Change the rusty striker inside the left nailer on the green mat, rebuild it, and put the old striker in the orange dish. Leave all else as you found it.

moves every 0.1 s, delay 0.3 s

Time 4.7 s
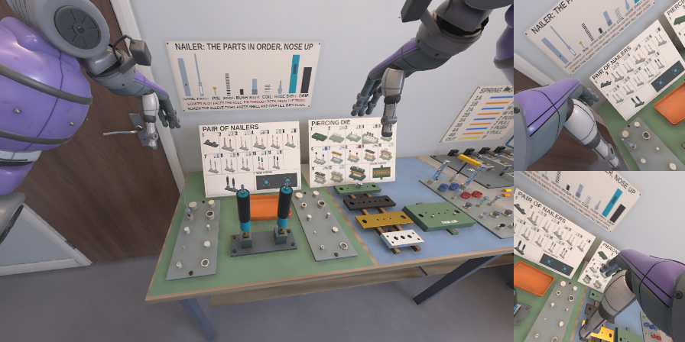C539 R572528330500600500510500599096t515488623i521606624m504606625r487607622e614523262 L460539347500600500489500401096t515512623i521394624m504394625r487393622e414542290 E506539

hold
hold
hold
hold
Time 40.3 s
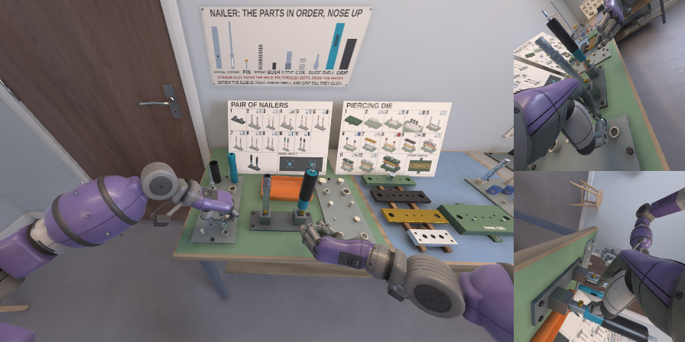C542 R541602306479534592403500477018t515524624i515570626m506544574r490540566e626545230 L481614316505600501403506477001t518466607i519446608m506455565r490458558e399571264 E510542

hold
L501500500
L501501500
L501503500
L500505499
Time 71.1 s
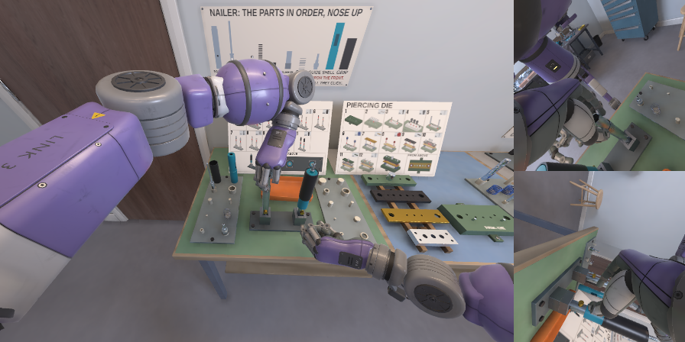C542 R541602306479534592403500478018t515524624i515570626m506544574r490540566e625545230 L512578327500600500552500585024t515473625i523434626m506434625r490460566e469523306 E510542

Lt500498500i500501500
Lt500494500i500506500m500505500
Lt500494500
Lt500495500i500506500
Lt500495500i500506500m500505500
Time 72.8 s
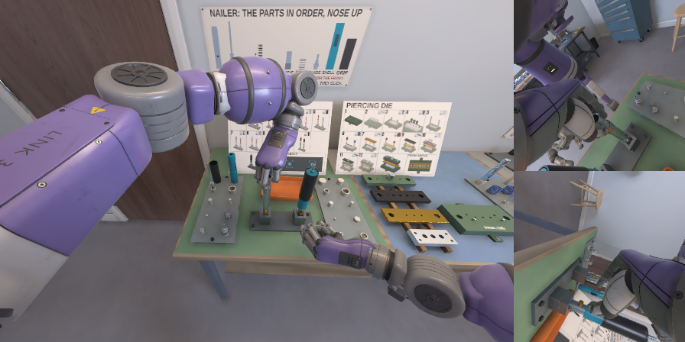C542 R541602306479534592403500477018t515524624i515570626m506544574r490540566e626545230 L512578326500600500537500593010t513466624i524442625m507439625r490460561e467523306 E510542

L499500500500447500500t505484495e453499500
L499500500500444499500t505482494i498509497m499509496r500499498
L500500500500444499500e446493493
L500500500500443499500r500498499
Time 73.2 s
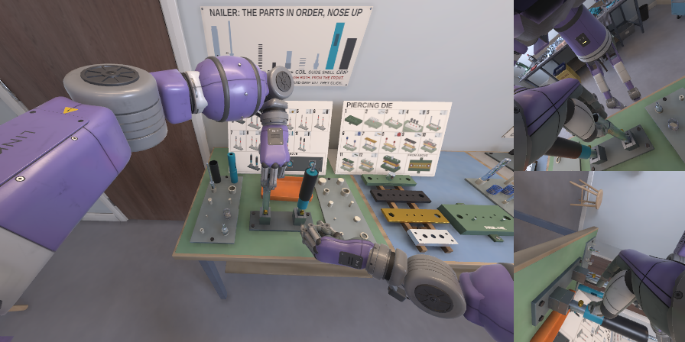C542 R541601306479534592403500477018t515524624i515570626m506544574r490540566e626545230 L512578326499600501476499597010t514466624i524442625m506439625r490459557e453523307 E510542

L500500500500443499500e450487485
L499500500500444499500e456480482
Re500501499 L499500500500447499500
L500501500500453499500e482465483
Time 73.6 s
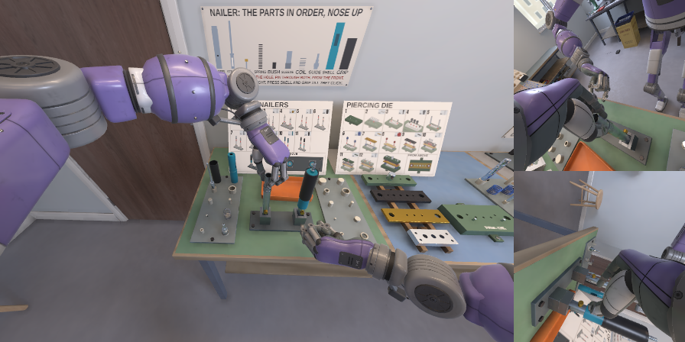C542 R541601306479534592403500477018t515524624i515570626m506544574r490540566e626545230 L512578327499600500414499551010t514465624i524442625m506440624r490457556e432519303 E510542

L501500499500457499500
L500500499501465500500e511451486
L500500500500472500500
L500500501500476500500
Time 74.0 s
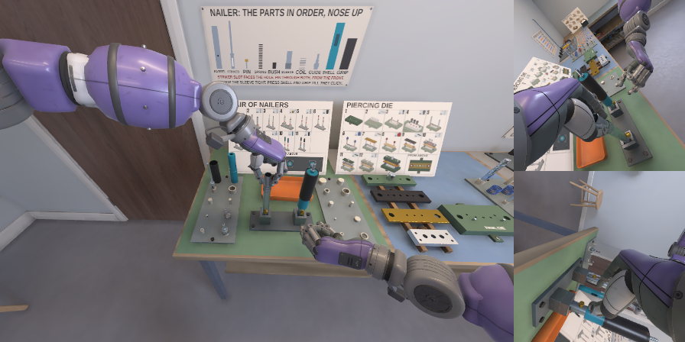C542 R541601306479534592403500477018t515524624i515570626m506544574r490540566e626545229 L512578327500600500402499482009t515466624i524442625m506440624r490456556e424505296 E510542

L500500500500477500500e526465489
L499501499500476500500e513485495
L500501499499469500500e496512506
L500500501500461500500e491528514
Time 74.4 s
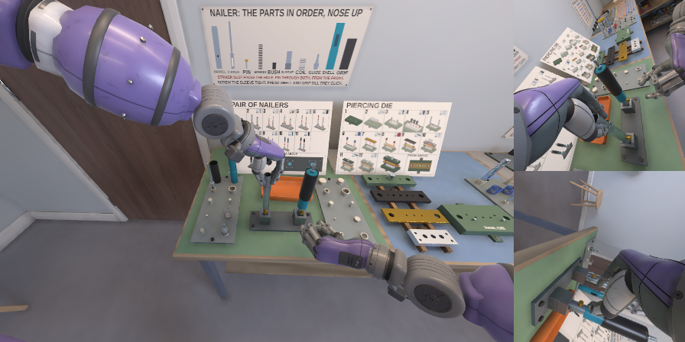C542 R541602306479534592403500478018t515524624i515570626m506544574r490540566e625545229 L511578327500600500414500449009t515466624i524442625m506440624r490456556e433488291 E510542

L500500502501455500500e499534519
L500500502501450500500e516526519
L500500501500445500500
L500500500500444500500
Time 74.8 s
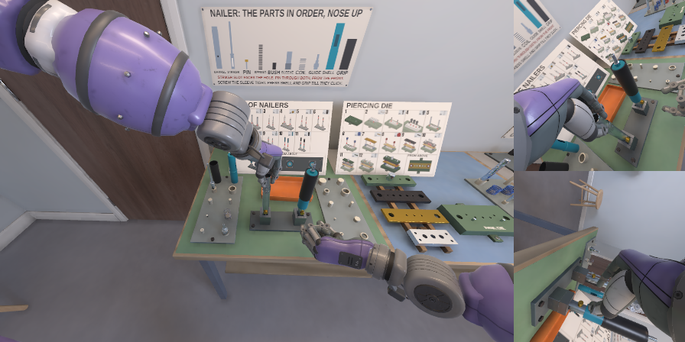C542 R541602306479534592403500477018t515524624i515570626m506544574r490540566e626545229 L512578326500600499443499418009t515466624i524442625m506440624r490456556e432493294 E510542

L500500500500444501500e552499508
L500501500500444501500
L500500500499443501500
L500501499499443501500e542511503
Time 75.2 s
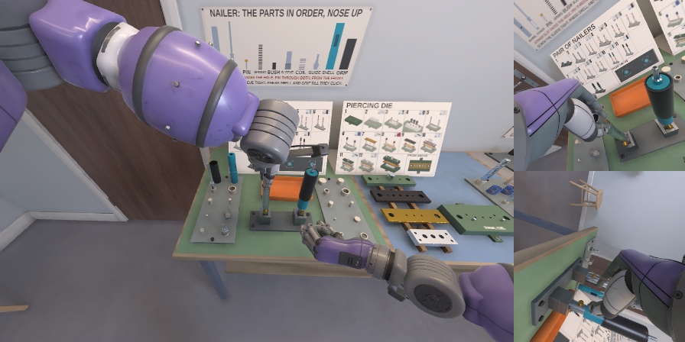C542 R541602306479534592403500478018t515524624i515570626m506544574r490540566e626545229 L512578327501600500527500404009t515466624i524442625m506440624r490456556e448499301 E510542

L500501499499443501500e539509500
L500500498499443501500
L500500499499454500500
L500501500500475500500e512506500
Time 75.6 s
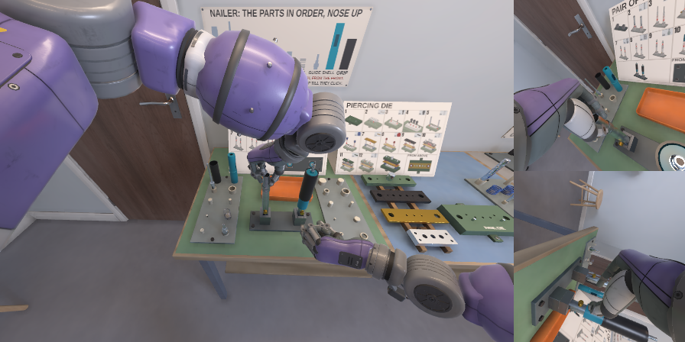C542 R541602306479534592403500478018t515524624i515570626m506544574r490540566e626545229 L512578327501600500588500453009t515466624i524442625m506440624r490456556e466502302 E510542

L500501500
hold
hold
hold
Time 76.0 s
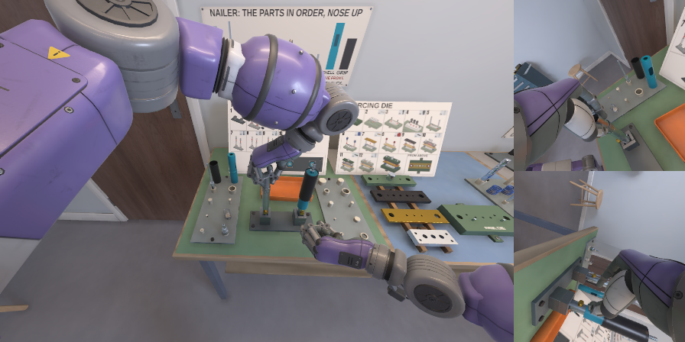C542 R541602306479534592403500478018t515524624i515570626m506544574r490540566e626545229 L512578327500600500600500494009t515466624i524442625m506440624r490456556e472505302 E510542

L500500500t502485495i499507498m500506498
L500499500t501494498i499503499m500502499
Lt500501500i500499500m500499500
L500499500500504500500t500501500
L500500500500522500500t500502500i500498500m500498500
L500500500500542500500t500502500i500498500m500498500
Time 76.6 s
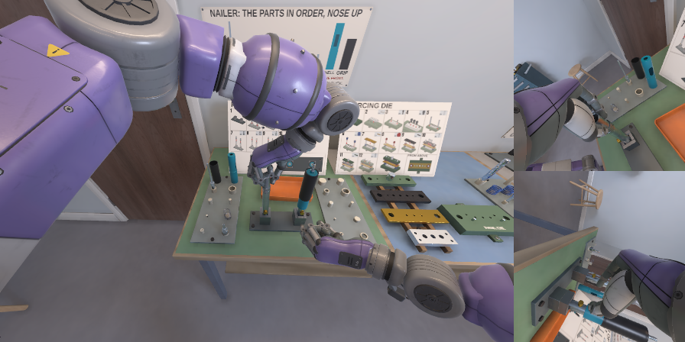C542 R541602306479534592403500478018t515524624i515570626m506544574r490540566e626545229 L512578327500600500600500494011t515466624i524442625m506439625r490456556e472505302 E510542

L500499500500554500500t500503500i500496500m500496500
L500499500500556500500m500497500e467484497
L500500500500556500500t500502500i500496500m500499500r500501502
L499500499500555500500r500501505e457491496
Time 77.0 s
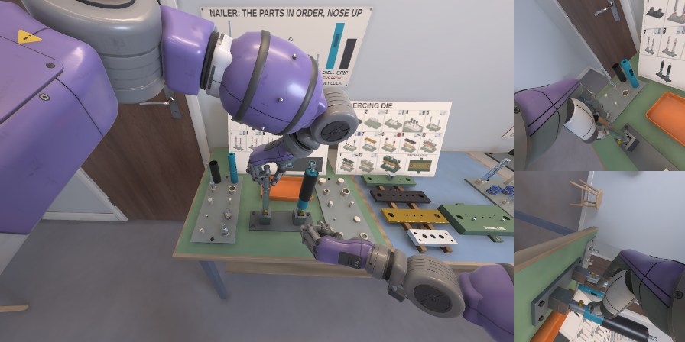C542 R541602306479534592403500477018t515524624i515570626m506544574r490540566e625545230 L512578327500600500584500446017t515470624i524439625m506436625r490456556e465502302 E510542

L499500499500555499500r500501505
L500500500500555499500m500500501r500501505e448500493
L500501500499555500500r500501505
L500500500500555500500r500501504e451507489
